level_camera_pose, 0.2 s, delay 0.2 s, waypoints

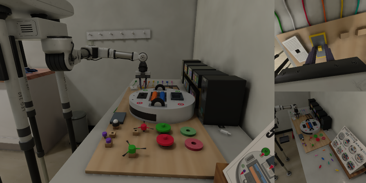R 38 308 1141, 0 100 0, 100 0 -8, 28. Base. Camera 339, -1 29 96, 100 2 0
R509577535500600500600500492028 B500500500

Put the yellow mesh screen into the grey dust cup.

R509577535499600500600501492009
